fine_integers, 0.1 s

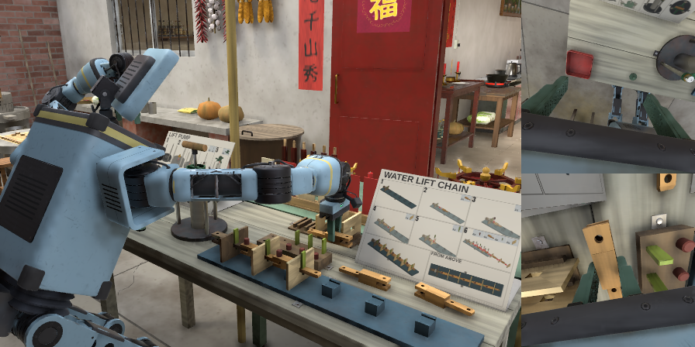R 566 -533 51, 1 0 -100, -100 -5 -1, 27. L 389 270 367, 0 0 -100, 0 -100 0, 110. Base. Camera -575 -1212 648, 73 62 -29, 65 -76 -2
56580,-53317,5062,-22751,21647,-102,2686,38920,27003,36749,31415,15,-12,11000,0,0,0

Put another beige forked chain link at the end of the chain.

55357,-54330,8689,-24922,19108,48,3,38916,27022,36779,31416,13,-6,11000,-4,-7,1
